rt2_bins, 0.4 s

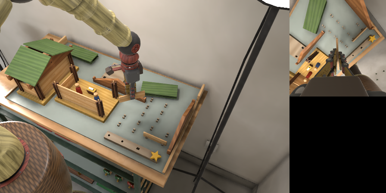R 562 -66 201, 0 0 -100, -49 -87 0, 5. Base. Camera 95 -572 1025, 47 43 -77, 68 -73 0

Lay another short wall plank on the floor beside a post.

0 113 191 133 128 127 218 255 128 128 128
